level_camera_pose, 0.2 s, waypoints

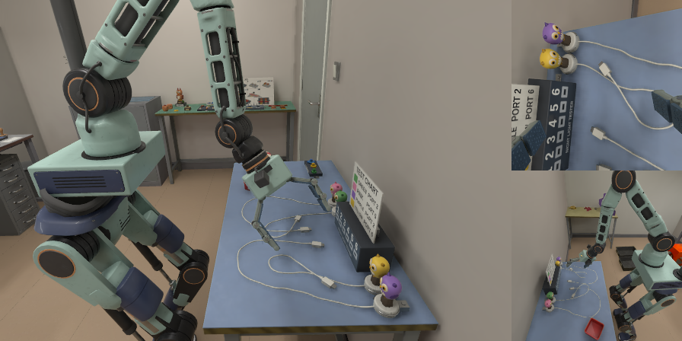R 99 395 524, 54 80 -24, -82 45 -34, 138. Camera 497, -1 42 91, 100 3 0
R525599381554580476418545466138

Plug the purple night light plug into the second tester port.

R523605383554580474421539453138
